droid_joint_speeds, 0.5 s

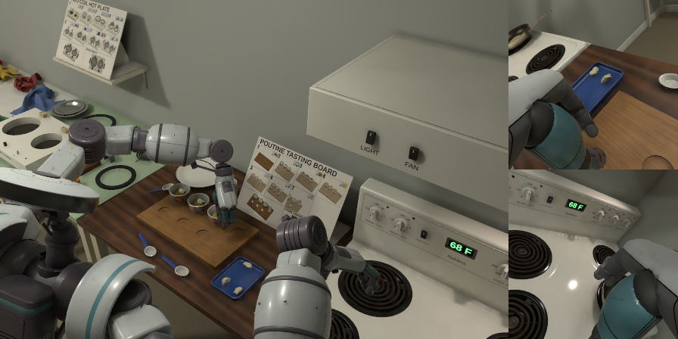R joints 109 122 -55 131 -100 92 -121, 341 -639 328, -1 0 -100, 63 -78 0, 119, tips 21 -14 152, 30 130 154, 6 130 155. L joints 125 12 -107 76 138 -74 -76, 671 -135 99, -6 11 -99, 65 76 4, 7, tips 21 -38 153, 24 -78 154, 9 -54 93. Torso joints 452. Camera -456 -780 1248, 74 34 -58, 41 -91 -1

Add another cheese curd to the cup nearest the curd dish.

[0.00, 0.00, -0.01, 0.00, 0.00, 0.00, 0.00, 0.00, 0.000, 0.000, 0.000, 0.000, 0.000, 0.000, 0.000, 0.000, 0.000, 0.08, -0.16, -0.15, 0.35, -0.19, 0.92, 1.08, 0.95, 0.000, 0.000, 0.000, 0.000, 0.000, 0.000, 0.000, 0.000, 0.000, 0.002]
